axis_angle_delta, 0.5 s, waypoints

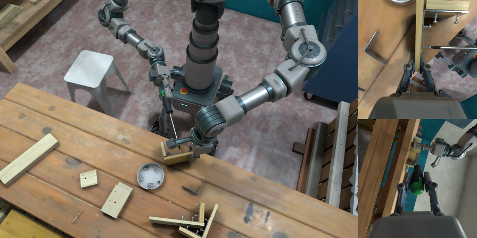R 448 -22 798, 84 54 -1, -18 30 94, 30. L 627 137 778, 9 -14 -99, -84 -54 0, 8. Base. Camera 962 191 1574, -49 -16 -86, -33 94 2

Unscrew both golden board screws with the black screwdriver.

right position: 0.4 0.4 0.0; rotation: -0.83 -0.55 0.01 58.9; gripper: 0.0
left position: -0.3 -0.4 0.0; rotation: -0.12 -0.04 -0.99 0.9; gripper: 0.0
base: 0.0 0.0 0.0
